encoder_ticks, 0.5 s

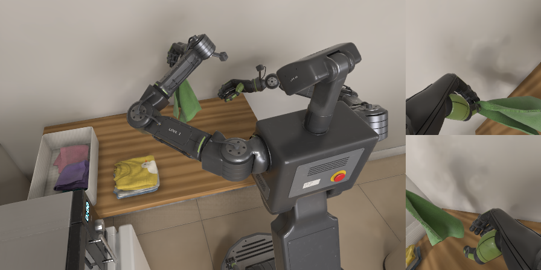R joints 61 29 -68 86 95 -28 43, 544 68 1051, -25 87 -42, 96 27 0, 33, tips 15 23 125, 21 71 125, 4 71 125, -12 72 121, -28 74 110. L joints 93 45 -61 110 44 -103 32, 544 260 1246, 27 44 -86, -96 12 -24, 0, tips 16 -38 125, 21 -53 126, 4 -53 126, -12 -47 122, -28 -49 109. Torso joints 477. Base. Camera -444 442 1863, 68 -19 -71, -29 -95 -3
2747,2376,1273,3032,3125,1725,2536,33,15,23,125,21,71,125,4,71,125,-12,72,121,-28,74,110,3104,2561,1351,3298,2544,876,2414,0,16,-38,125,21,-53,126,4,-53,126,-12,-47,122,-28,-49,109,477,0,0,2048

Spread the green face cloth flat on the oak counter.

2775,2347,1206,3093,2855,1787,2858,33,15,23,125,21,71,125,4,71,125,-12,72,121,-27,74,110,3103,2562,1350,3299,2543,877,2415,0,17,-61,115,20,-39,120,5,-46,122,-12,-47,122,-28,-49,109,478,0,0,2048
